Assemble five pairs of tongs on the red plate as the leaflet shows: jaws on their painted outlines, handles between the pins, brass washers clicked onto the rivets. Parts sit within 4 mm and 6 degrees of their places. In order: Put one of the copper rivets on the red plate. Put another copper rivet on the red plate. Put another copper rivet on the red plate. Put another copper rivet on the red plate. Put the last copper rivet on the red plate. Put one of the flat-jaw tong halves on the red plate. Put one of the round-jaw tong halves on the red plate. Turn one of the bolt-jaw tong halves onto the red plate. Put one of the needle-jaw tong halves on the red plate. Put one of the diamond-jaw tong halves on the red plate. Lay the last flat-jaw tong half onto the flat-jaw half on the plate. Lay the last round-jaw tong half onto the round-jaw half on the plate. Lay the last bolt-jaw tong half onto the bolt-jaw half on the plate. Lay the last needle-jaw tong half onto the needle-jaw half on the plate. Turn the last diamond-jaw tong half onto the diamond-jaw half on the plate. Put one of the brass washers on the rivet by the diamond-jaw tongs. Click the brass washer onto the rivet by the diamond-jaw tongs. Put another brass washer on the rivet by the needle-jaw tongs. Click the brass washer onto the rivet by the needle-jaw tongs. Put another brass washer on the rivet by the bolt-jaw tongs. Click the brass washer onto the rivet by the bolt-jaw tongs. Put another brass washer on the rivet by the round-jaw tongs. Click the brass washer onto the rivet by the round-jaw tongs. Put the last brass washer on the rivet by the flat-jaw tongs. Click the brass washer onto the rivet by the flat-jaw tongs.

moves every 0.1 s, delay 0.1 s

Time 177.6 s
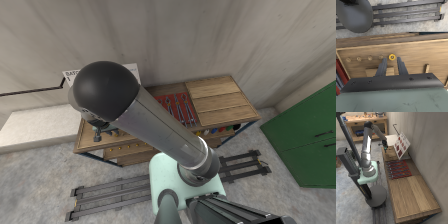C558 R419664311500600500402500482028e474540282

R499511500
R499513500
R500511500
R500508500
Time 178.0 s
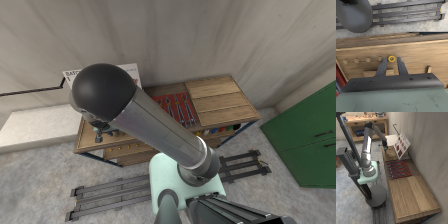C558 R419668311500600500402500482028e471542283

R500505500
hold
hold
R500500500500500500472
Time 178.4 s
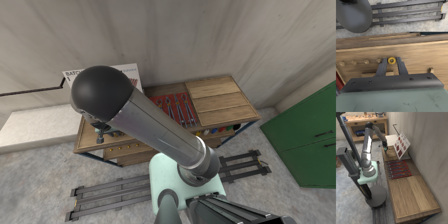C558 R419670311500600500402500482028e471543283

hold
hold
hold
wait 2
R500494500
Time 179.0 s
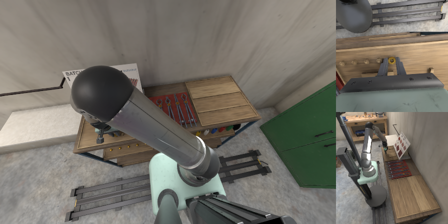C558 R419670311500600500402500482021e471543283

R502487501
R508479507
R515475516
R525481526
